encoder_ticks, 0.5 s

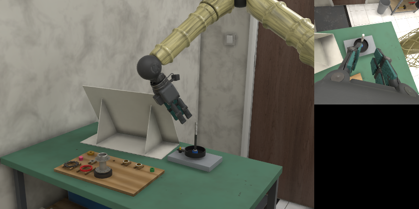R joints 138 47 23 111 -61 -90 8, 565 -433 219, -51 -27 -82, -47 88 0, 37. Torso joints 693. Base. Camera 602 862 614, 4 -96 -27, -100 -4 0
3614,2580,2306,3307,1353,1022,2136,37,693,0,0,2048

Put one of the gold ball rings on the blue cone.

3464,2526,2348,3106,1590,1104,2386,42,693,0,0,2048
